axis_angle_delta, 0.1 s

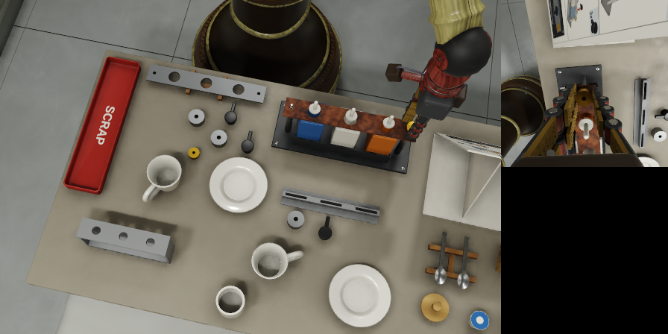R 384 578 155, 0 0 -100, 94 34 0, 22. Camera 964 582 1221, -29 -19 -94, -57 82 0

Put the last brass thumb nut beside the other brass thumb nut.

position: -0.1 0.0 0.1; rotation: 0.00 0.00 1.00 30.0; gripper: 1.6
